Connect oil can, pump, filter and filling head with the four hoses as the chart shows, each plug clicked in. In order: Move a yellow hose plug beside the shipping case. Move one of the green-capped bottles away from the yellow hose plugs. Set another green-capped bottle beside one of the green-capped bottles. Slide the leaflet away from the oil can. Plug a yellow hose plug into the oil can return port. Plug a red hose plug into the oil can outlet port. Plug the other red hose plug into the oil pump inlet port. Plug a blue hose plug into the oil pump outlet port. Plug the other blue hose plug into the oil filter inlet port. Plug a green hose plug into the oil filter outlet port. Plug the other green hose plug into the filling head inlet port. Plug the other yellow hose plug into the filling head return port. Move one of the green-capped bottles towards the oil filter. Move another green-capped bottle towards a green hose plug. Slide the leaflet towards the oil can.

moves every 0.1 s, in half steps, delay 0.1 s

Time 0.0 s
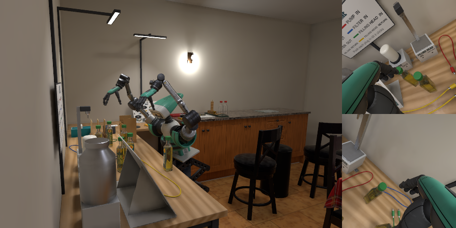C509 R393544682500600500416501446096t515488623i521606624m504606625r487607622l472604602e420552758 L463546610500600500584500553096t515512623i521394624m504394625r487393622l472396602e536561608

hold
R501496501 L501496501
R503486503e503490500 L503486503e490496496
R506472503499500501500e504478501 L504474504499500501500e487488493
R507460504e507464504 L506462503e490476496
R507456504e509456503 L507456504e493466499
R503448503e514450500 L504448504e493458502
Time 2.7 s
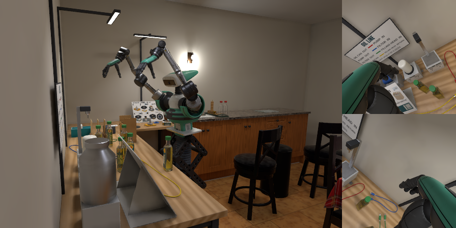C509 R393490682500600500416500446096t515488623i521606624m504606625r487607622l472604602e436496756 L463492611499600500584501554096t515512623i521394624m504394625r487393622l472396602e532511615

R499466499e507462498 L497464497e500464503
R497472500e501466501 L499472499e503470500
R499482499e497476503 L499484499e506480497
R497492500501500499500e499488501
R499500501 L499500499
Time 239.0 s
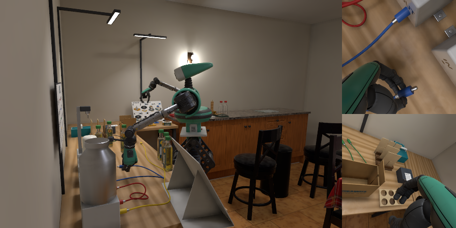C509 R442548779500600500401500515032t514523624i524570625m506570626r490540566l478539559e542532801 L437620555466570562470429564011t514466624i524440625m506441625r490457556l478458551e521528545

L477506484501498496500
L455512469503496491500
L442514462504494490500
L444516463504494490500
L454510473503496494500
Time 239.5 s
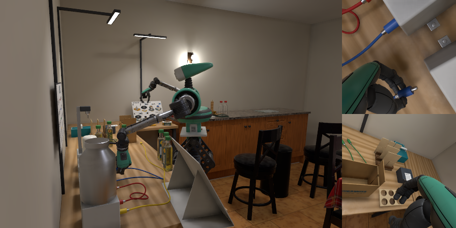C509 R442548779500600500401500515032t514523624i524570625m506570626r490540566l478539559e542532801 L427623548469571563463430561011t514466624i524440625m506441625r490457556l478458551e512540547

L467504482
L479498491
L486498495
L486498495500498500500
L486498495
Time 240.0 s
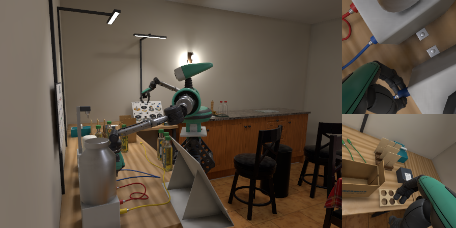C509 R442548779500600500401500515032t514523624i524570625m506570626r490540566l478539559e542532801 L422623545469571563462430560011t514466624i524440625m506441625r490457556l478458551e506546549

L490498496
hold
hold
hold
L490496499501496499500t504478492i498513495m500511495e489500503
L486494498503494494500t506468486i497518493m499516492e479502508
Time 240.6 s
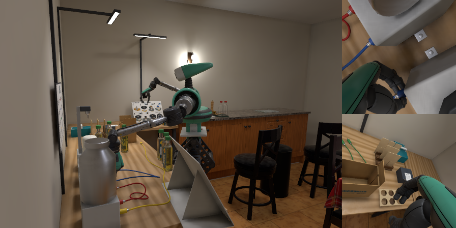C509 R443548779500600500401500515032t514523624i524570625m506570626r490540566l478539559e542532801 L421623545469571563461430560011t513466624i524440625m506440625r490457556l478458551e505547549

L482492499503492494500t507467484i497519492m499517491e478508509
L483494500t506467484
L483494498500496500500
L480492495
L479494496
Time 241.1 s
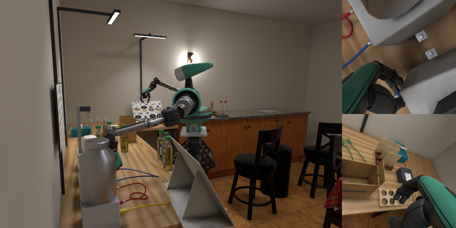C509 R443548779500600500401500515032t514523624i524570625m506570626r490540566l478539559e542532801 L419622545470572563455431557010t513464624i524440625m506440625r490457556l478458551e502548551

L477496498t506467483i496518492
L476498499
L477498501
L482494496
L484492493
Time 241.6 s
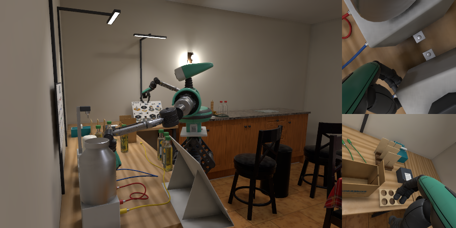C509 R443548779500600500401500515032t514523624i524570625m506570626r490540566l478539559e542532801 L418623545470572563455431557010t512463623i523438626m505438625r490457556l478458551e500549552

L484494490500502506500
L484498490499504507500
L483500492
L483500495
hold
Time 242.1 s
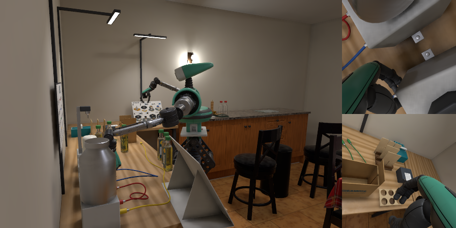C509 R443548780500600500401500515032t514523624i524570625m506570626r490540566l478539559e542532801 L418623545471572563457431558010t511463623i523438625m505438625r490457556l478458551e500549552

hold
hold
hold
L480496495500498503500
L477492495501496501500
L473494496
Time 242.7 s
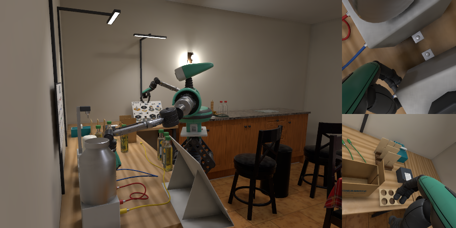C509 R443548779500600500401500515032t514523624i524570625m506570626r490540566l478539559e542532801 L418623545471572563456431557010t511463623i523438625m505438625r490457556l478458551e499550552

hold
L476494494
L476492491
hold
hold
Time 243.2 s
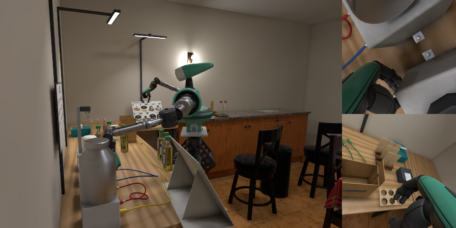C509 R443548779500600500401500515032t514523624i524570625m506570626r490540566l478539559e542532801 L418622544471572564454431557010t511462623i523438626m505438626r490457556l478458551e499550552

L477492492
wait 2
L490496496
L503500500t506476490i499515495m501515494
L504500501t502491497i500505498m500505498
L500500500t499500500i499499500m499499500
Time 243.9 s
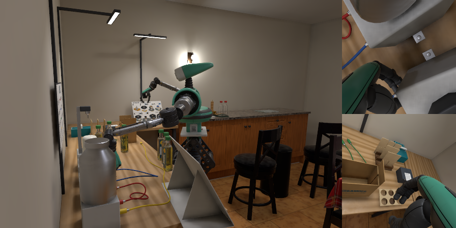C509 R443548779500600500401500515032t514523624i524570625m506570626r490540566l478539559e542532801 L418623545469571563456431557010t512463623i524438626m506438625r490457556l478458551e501548551

Lt498500499i499498500m499498500
Lt499501499i499498500m500497500
L500500500500500500500t499501499i500498500
Lt500507500i500495500m500494500r500501501l500501501
Lt502512501i500493500m501493500r500500503l500500503
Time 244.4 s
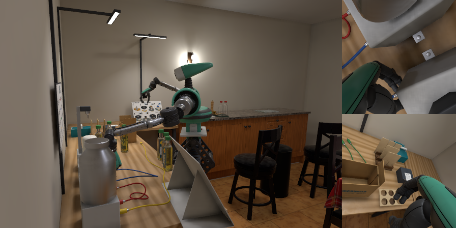C509 R442548779500600500401500515032t514523624i524570625m506570626r490540566l478539559e542532801 L418623545469571563456430557016t511466623i523435626m505435626r490457556l478458551e502548551

Lt503510502i501496500m501496500r500501504l501502505
Lt503506501r500501503l500501503
L503496500t502501501r500503504l501502505
L511486491t502500500r500502504
L522474485l501501504
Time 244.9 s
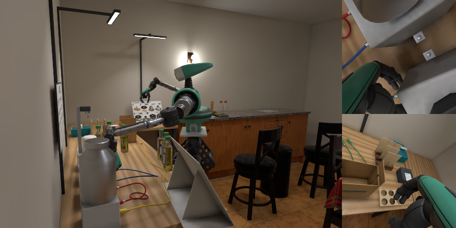C509 R442548779500600500401500515032t514523624i524570625m506570626r490540566l478539559e542532801 L419622544469571563456430557031t514476624i524430626m506430626r490460562l478461558e502548550

L534462491r500500502
L540456505r500500502
L543454519r500500502
L540456524
L526470519
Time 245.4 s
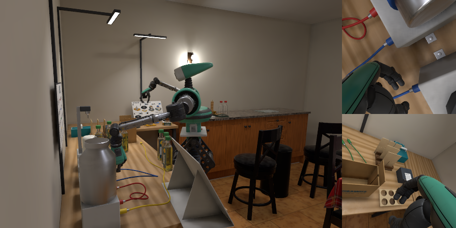C509 R442548779500600500401500515032t514523624i524570625m506570626r490540566l478539559e542532801 L428612545469571563456430557031t515476624i524430626m506430626r490460566l479461560e513537546

hold
hold
hold
L500500500
R506500506500502500500 L501494501
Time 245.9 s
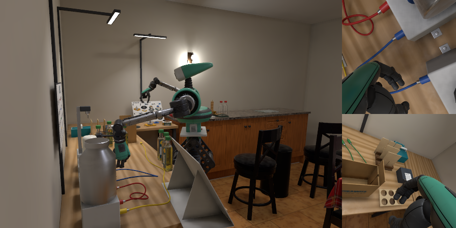C509 R442548779500600500401500515032t514523624i524570625m506570626r490540566l478539559e542532801 L430610547469571563456430557031t515476624i524430626m506430626r490460566l479461560e515536546

R533508526501514501500 L500462503500502500500
R562516551503528503500 L499428504499506499500
R581522566504538501500 L497406506496512499500
R582524567503538500500 L497404511494518497500
R579528565503538500500 L495408517491524497500
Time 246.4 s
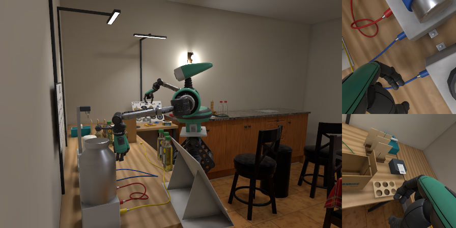C509 R457552791499600502407498537032t514523624i524570625m506570626r490540566l478539559e558535799 L430593548474573563459432561031t515476624i524430626m506430626r490460566l479461560e516533546

R578530563504538498500 L491416521490530496500
R578532560504538496500e569516474 L488424522490534496500
R578532560503538494500e566514471 L488432524490536496500
R579530559501538496500e563512469 L489440526489536497500
R584530560503538494500e563510466 L491448527487536499500
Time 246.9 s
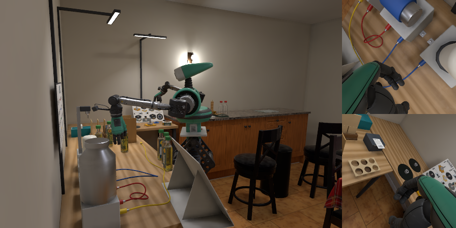C509 R475560805502600505422498563032t514523624i524570625m506570626r490540566l478539559e576539792 L428576553493579561475439575031t515476624i524430626m506430626r490460566l479461560e509537547

R583526557503536494500e551508466 L491454527487538499500
R582522553500534494500e546506466 L491460527487538499500
R572514543497530494500 L491464527487536502500e478498506
R559508534497524494500 L491466527489536503500e486484503
R534502519500514497500 L491466527487536505500e490478502
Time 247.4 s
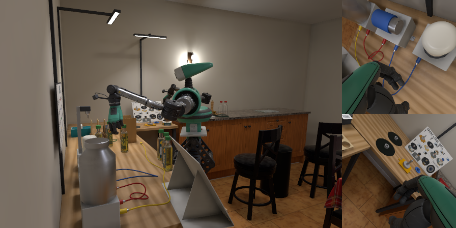C509 R495565818507600503444501583032t514523624i524570625m506570626r490540566l478539559e588541784 L427566559511585551501448586031t515476624i524430626m506430626r490460566l479461560e502537549

L492470528487536505500e489482503
L494474527487536505500e489488503
L492476526490536504500
R500500500 L492478526490536504500
L494478527489536506500
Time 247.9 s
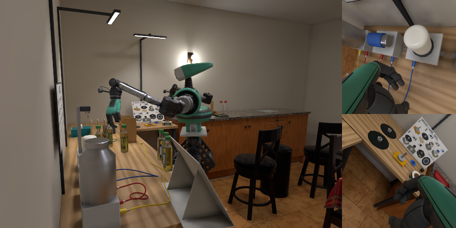C509 R498565820508600503448502585032t514523624i524570625m506570626r490540566l478539559e589540783 L425559565522590537531458585031t515476624i524430626m506430626r490460566l479461560e500534550

L495480528489536509500
R500500500 L496482527490536510500
L495482526492536509500
L495482526492536509500
L495484526493536510500
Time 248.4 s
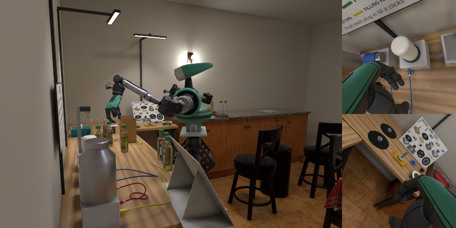C509 R498565820508600503448502585032t514523624i524570625m506570626r490540566l478539559e589540783 L424554572525595521559468574031t515476624i524430626m506430626r490460566l479461560e499534551

L495486526495536511500
L496488524495536511500
L498488526495536511500
L498490526495536511500
L495490526497536511500
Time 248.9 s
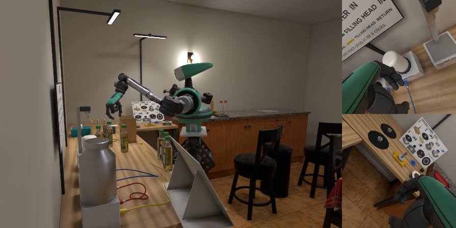C509 R498565820508600503448502585032t514523624i524570625m506570626r490540566l478539559e589540783 L423551578520598508583479552031t515476624i524430626m506430626r490460566l479461560e502533549

L495490526497536511500
L496490524497536511500
L499494524499536513500
L498494523500536514500
L496496524500536514500
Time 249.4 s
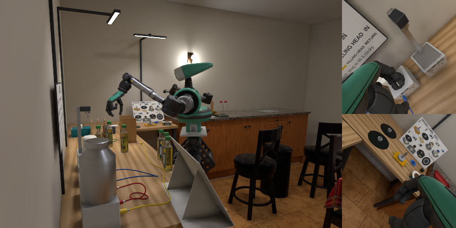C509 R498565820508600503448502585032t514523624i524570625m506570626r490540566l478539559e589540783 L421549584511599501597489524031t515476624i524430626m506430626r490460566l479461560e506533548

L496494524502536513500
L496496524502536513500
L498496520503532511500
L499500513502520507500
hold
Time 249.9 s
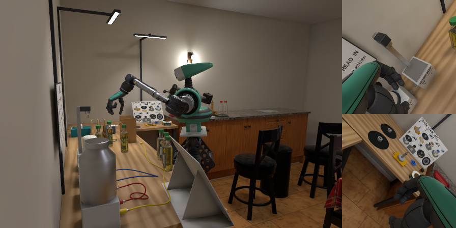C509 R498565820508600503448502585032t514523624i524570625m506570626r490540566l478539559e589540783 L420548589501600500600499494031t515476624i524430626m506430626r490460566l479461560e511533547

L499500501501502501500
hold
hold
B500500502
B500501507
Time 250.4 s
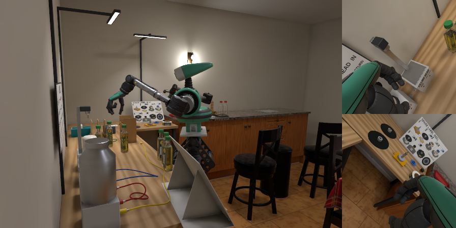C509 R498565820508600503448502585032t514523624i524570625m506570626r490540566l478539559e588540783 L420548589500600500600500492031t515476624i524430626m506430626r490460566l479461560e511533547

B499501515
B499502524
B498503533
B498504540
B498505548
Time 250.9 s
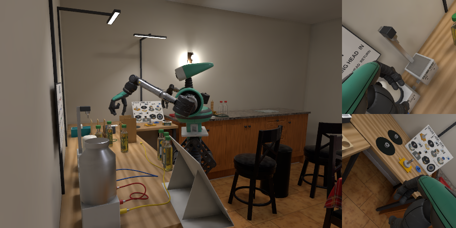C509 R485565814507600504440502580032t514523624i524570625m506570626r490540566l478539559e579540786 L429548578500600500600500501031t515476624i524430626m506430626r490460566l479461560e524533543

B498505555
B497506563
B496506568
L503498500 B496507574
B496507578
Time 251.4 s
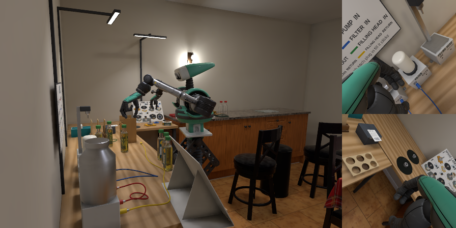C509 R456565795507600505424502565032t514523624i524570625m506570626r490540566l478539559e554540789 L454548552500600500597500524031t515476624i524430626m506430626r490460566l479461560e554533540

B496508582
B496508585
B496508588
B495508589
B495508589
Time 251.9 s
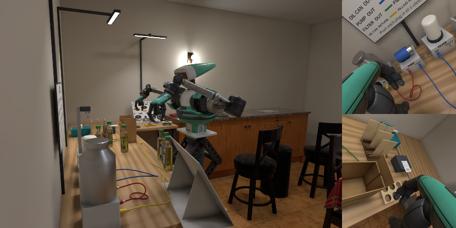C509 R425565760505600507408502539032t514523624i524570625m506570626r490540566l478539559e521540783 L496548528500600500586500551031t515476624i524430626m506430626r490460566l479461560e595533546

B495508589
B496508588
B496508585
B496508582
B496508579
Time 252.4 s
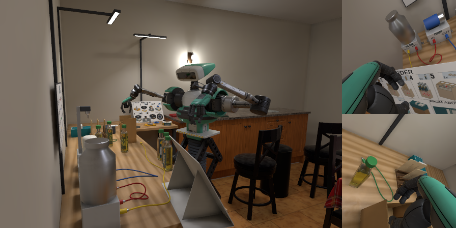C509 R406565717503600508400502509032t514523624i524570625m506570626r490540566l478539559e490540768 L543548517499600500566500575031t515476624i524430626m506430626r490460566l479461560e633533564

B496507575
B497506569
B497506563
B497505556
B497505549
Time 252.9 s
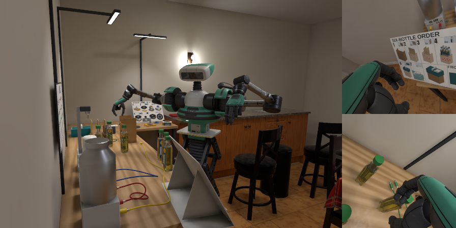C509 R401565681500600508401502486032t514523624i524570625m506570626r490540566l478539559e470540750 L582548519499600500547500588031t515476624i524430626m506430626r490460566l479461560e657533586

B498504541
B499503534
B499502526
B499502517
B500501508
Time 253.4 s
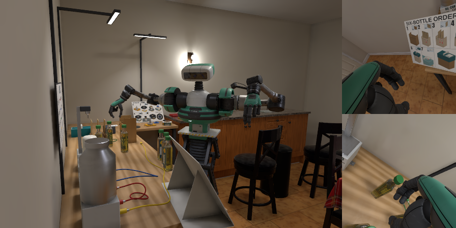C509 R401565664500600508403502475032t514523624i524570625m506570626r490540566l478539559e463540741 L599548523499600500537500593031t515476624i524430626m506430626r490460566l479461560e667533598

hold
hold
hold
hold
hold
R472520520500510500500
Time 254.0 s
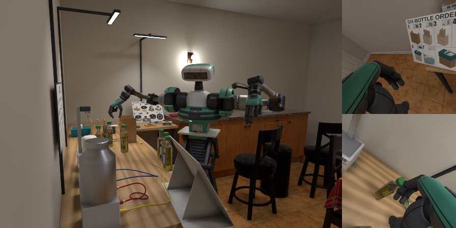C509 R401565663499600508403502474032t514523624i524570625m506570626r490540566l478539559e463540740 L600548523500600500536500593031t515476624i524430626m506430626r490460566l479461560e667533598

R440540540500522500500
R423554551500528500500e499498499
R422554550499528501500e494504497
R423556549499528501500e488504492
R425552547499530501500e481496488
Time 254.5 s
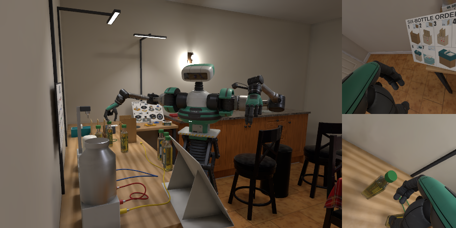C509 R386576674501600508400502493032t514523624i524570625m506570626r490540566l478539559e462540740 L599548523500600500536500593031t515476624i524430626m506430626r490460566l479461560e667532598

R426562546501530501500e476504482
R425556541500530503500 Le501496501
R426562540500532503500
R427562539499532504500e464502471
R429570537499532504500e461510466
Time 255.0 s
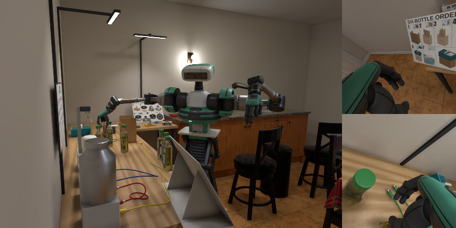C509 R368591684503600506402502520032t514523624i524570625m506570626r490540566l478539559e454540734 L599548523500600500536500593031t515476624i524430626m506430626r490460566l479461560e667532598

R432570534497532506500
R436574533499534504500
R440578528500534506500
R445580525499532507500
R454580522497528509500
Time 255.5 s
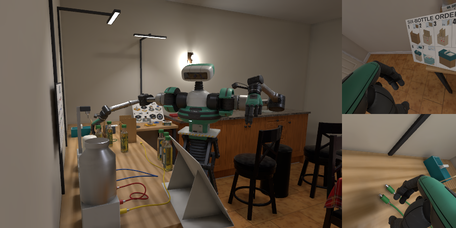C509 R351610693502600504412500547032t514523624i524570625m506570626r490540566l478539559e443540721 L600548523500600500536500593031t515476624i524430626m506430626r490460566l479461560e667533598

R466572518500524508500
R476558513500518508500
R486532506500510506500
hold
R500500500
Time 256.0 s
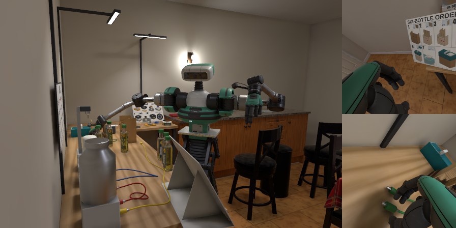C509 R344624696498600504420496561032t514523624i524570625m506570626r490540566l478539559e436540712 L599548523500600500536500593031t515476624i524430626m506430626r490460566l479461560e667533598

hold
hold
R498508514497500503500
R496518527494500503500
R496526530494500503500
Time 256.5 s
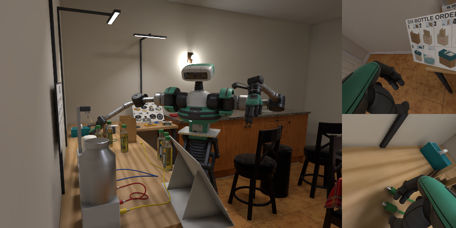C509 R344625698496600503421495561032t514523624i524570625m506570626r490540566l478539559e437540712 L599548523500600500536500593031t515476624i524430626m506430626r490460566l479461560e667533598

R498526517497498503500
R499526507
R500524500e487496479
R500520497
R500516500
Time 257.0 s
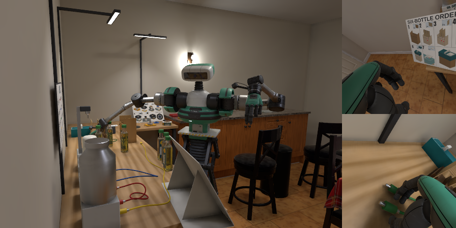C509 R344632701495600501420496560032t514523624i524570625m506570626r490540566l478539559e435540709 L599548523500600500536500593031t515476624i524430626m506430626r490460566l479461560e667532598

hold
Rt501501500
R499508501
hold
hold
R499500499
